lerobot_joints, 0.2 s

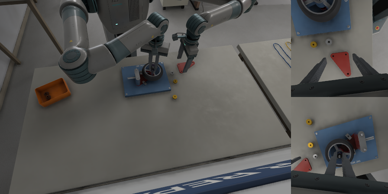R joints 92 12 -84 119 95 -95 -37, 432 37 870, 0 0 -100, -59 -81 0, 18. L joints 93 52 -92 134 92 -89 -18, 441 227 826, 0 0 -100, -98 19 0, 96. Torso joints 561. Base. Camera 896 -216 1508, -42 20 -88, 38 92 2
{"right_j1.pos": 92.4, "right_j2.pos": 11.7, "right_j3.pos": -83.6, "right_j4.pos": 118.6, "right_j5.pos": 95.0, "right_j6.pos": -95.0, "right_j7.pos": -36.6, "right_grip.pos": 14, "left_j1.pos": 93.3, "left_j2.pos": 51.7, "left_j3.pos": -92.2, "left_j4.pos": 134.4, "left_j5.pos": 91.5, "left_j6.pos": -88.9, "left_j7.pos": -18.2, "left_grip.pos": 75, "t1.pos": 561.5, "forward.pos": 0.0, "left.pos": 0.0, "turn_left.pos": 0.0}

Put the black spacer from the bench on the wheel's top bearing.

{"right_j1.pos": 92.0, "right_j2.pos": 11.6, "right_j3.pos": -84.0, "right_j4.pos": 118.7, "right_j5.pos": 94.4, "right_j6.pos": -94.7, "right_j7.pos": -36.6, "right_grip.pos": 0, "left_j1.pos": 93.3, "left_j2.pos": 51.7, "left_j3.pos": -92.2, "left_j4.pos": 134.4, "left_j5.pos": 91.5, "left_j6.pos": -88.9, "left_j7.pos": -18.2, "left_grip.pos": 75, "t1.pos": 561.4, "forward.pos": 0.1, "left.pos": -0.2, "turn_left.pos": 0.0}
